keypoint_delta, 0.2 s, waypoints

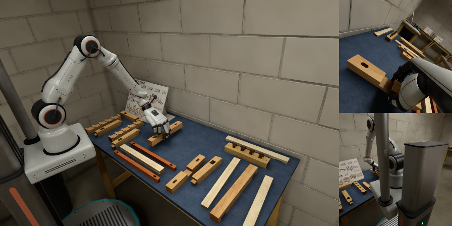R -121 742 1090, 1 100 1, 73 0 -68, 34, tips 21 39 176, 33 94 177, 9 94 177, -14 60 80, -31 60 72. Base. Camera 804, -5 47 88, 100 10 0

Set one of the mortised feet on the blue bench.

R500526494511500490489500510t503534488i498482495m499483494r500500500l501499501 B500500500
